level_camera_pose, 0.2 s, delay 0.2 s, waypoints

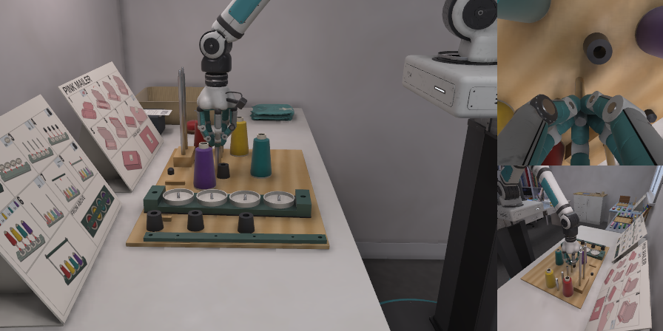R -83 374 1203, -1 100 0, -98 -1 19, 10, tips 0 -12 148, 12 -4 148, 8 11 148, -8 11 148, -13 -4 148. Base. Camera 471, 0 35 94, 100 -1 0
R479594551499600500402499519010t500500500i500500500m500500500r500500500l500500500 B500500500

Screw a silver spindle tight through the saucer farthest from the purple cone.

R479592551499600500402499520000t500513492i484505490m490485489r511486489l517505489
